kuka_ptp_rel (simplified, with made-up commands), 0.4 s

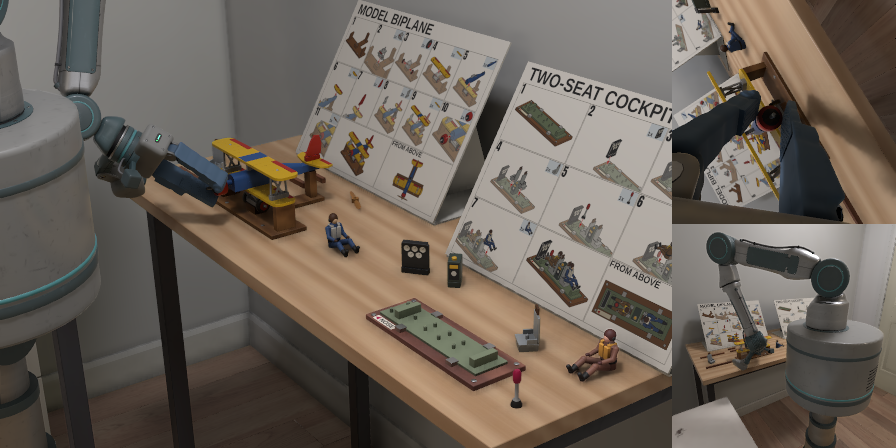R joints -26 71 132 -120 65 146, 430 -22 54, 56 -60 -57, 5 72 -70, 30. Torso joints 337. Base. Camera -704 -1334 726, 68 62 -39, 66 -75 -4

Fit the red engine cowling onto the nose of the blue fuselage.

PTP_REL {A1 1.21, A2 -0.18, A3 -0.78, A4 -0.88, A5 0.07, A6 -1.38}
GRIP(24.5)
